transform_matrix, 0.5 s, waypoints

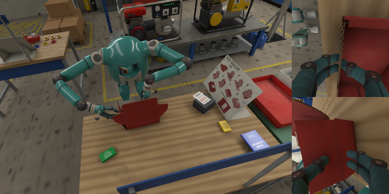R 506 -168 895, 17 86 -48, -8 -48 -87, 36, tips 0 -32 148, 12 21 147, -12 21 146. L 434 56 861, 2 -25 -97, 100 3 2, 0, tips 0 6 142, 12 -8 145, -12 -8 144. Base. Camera 1245 -23 1812, -67 8 -73, 20 98 -8
right matrix: 0.982 -0.085 0.169 0.506 -0.189 -0.477 0.858 -0.168 0.008 -0.875 -0.485 0.895; gripper: 0.036; thumb: 0.000 -0.032 0.148; index: 0.012 0.021 0.147; middle: -0.012 0.021 0.146
left matrix: -0.022 0.999 0.023 0.434 0.967 0.027 -0.252 0.056 -0.253 0.017 -0.967 0.861; gripper: 0.000; thumb: 0.000 0.006 0.142; index: 0.012 -0.008 0.145; middle: -0.012 -0.008 0.144
base: 0.000 0.000 0.000

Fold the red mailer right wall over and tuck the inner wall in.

right matrix: 0.979 -0.144 0.145 0.509 -0.205 -0.705 0.679 -0.113 0.004 -0.694 -0.720 0.877; gripper: 0.027; thumb: 0.000 -0.024 0.146; index: 0.012 0.021 0.146
left matrix: -0.024 0.999 0.021 0.435 0.968 0.029 -0.249 0.057 -0.249 0.014 -0.968 0.852; thumb: 0.000 -0.010 0.133; index: 0.012 0.007 0.139; middle: -0.012 0.005 0.139
